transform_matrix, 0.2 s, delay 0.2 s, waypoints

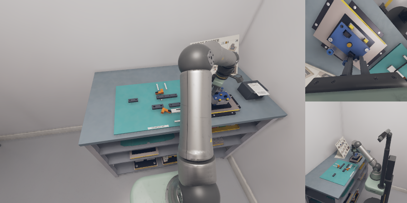R 516 -318 98, 0 0 -100, -73 69 0, 18. Base. Head -9 49. Camera 9 138 660, 65 -10 -75, -15 -99 0
matrix: -0.689 -0.725 0.002 0.516 -0.725 0.689 0.003 -0.318 -0.004 0.000 -1.000 0.098; gripper: 0.018
base: 0.000 0.000 0.000
head: -0.152 0.850

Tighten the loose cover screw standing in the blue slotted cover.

matrix: -0.520 -0.854 0.001 0.516 -0.854 0.520 0.003 -0.318 -0.003 0.001 -1.000 0.108; gripper: 0.014
head: -0.154 0.849
